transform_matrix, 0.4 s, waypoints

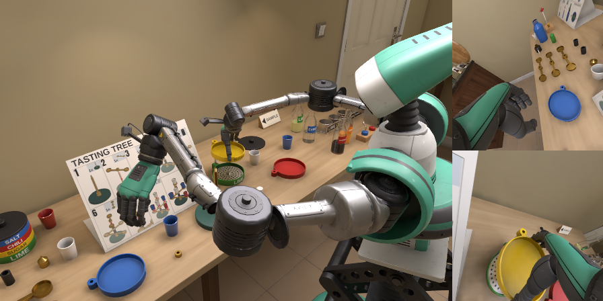R 625 -80 925, 0 2 -100, 66 -75 -1, 96, tips 16 -25 117, 21 116 118, 4 115 121, -12 111 120, -28 107 101. L 547 431 1025, 0 0 -100, 5 -100 0, 30, tips 15 -24 124, 21 -69 125, 4 -70 125, -12 -70 121, -28 -72 109. Base. Camera 17 806 1556, 49 -71 -51, -83 -56 -3
right matrix: 0.752 0.659 0.002 0.625 0.659 -0.752 0.016 -0.080 0.012 -0.011 -1.000 0.925; gripper: 0.096; thumb: 0.016 -0.025 0.117; index: 0.021 0.116 0.118; middle: 0.004 0.115 0.121; ring: -0.012 0.111 0.120; little: -0.028 0.107 0.101
left matrix: 0.999 0.052 0.004 0.547 0.052 -0.999 -0.003 0.431 0.004 0.004 -1.000 1.025; gripper: 0.030; thumb: 0.015 -0.024 0.124; index: 0.021 -0.069 0.125; middle: 0.004 -0.070 0.125; ring: -0.012 -0.070 0.121; little: -0.028 -0.072 0.109
base: 0.000 0.000 0.000

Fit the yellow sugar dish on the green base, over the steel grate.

right matrix: 0.752 0.659 -0.010 0.625 0.659 -0.752 0.018 -0.079 0.005 -0.020 -1.000 0.933; thumb: 0.011 -0.009 0.122; index: 0.020 0.095 0.125; middle: 0.005 0.105 0.123; ring: -0.011 0.104 0.122; little: -0.028 0.108 0.100
left matrix: 0.999 0.052 0.003 0.547 0.052 -0.999 -0.003 0.431 0.002 0.003 -1.000 1.024; thumb: 0.015 -0.023 0.124
